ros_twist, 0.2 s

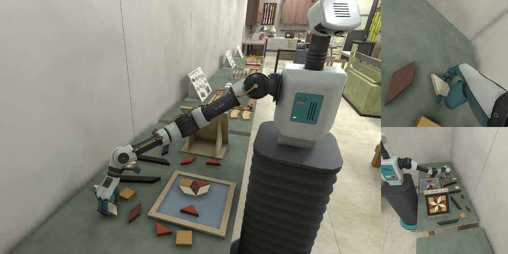R 387 -668 19, 0 -1 -100, 100 -4 0, 36, tips 15 22 124, 23 73 125, 6 73 125, -10 40 62, -21 39 56. Base. Camera 917 -92 745, -83 -35 -43, -39 92 1

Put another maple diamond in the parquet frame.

twist: {linear: {x: 0.000, y: 0.000, z: 0.000}, angular: {x: 0.00, y: 0.00, z: 0.00}}
gripper: {position: 0.021}
thumb: {thumb_x: 0.000, thumb_y: 0.000, thumb_z: 0.000}
index: {index_x: 0.000, index_y: 0.000, index_z: 0.000}
middle: {middle_x: 0.000, middle_y: 0.000, middle_z: 0.000}
ring: {ring_x: 0.001, ring_y: -0.001, ring_z: -0.008}
little: {little_x: 0.000, little_y: 0.003, little_z: -0.005}
cmd_vel: {linear: {x: 0.000, y: 0.000}, angular: {z: 0.00}}
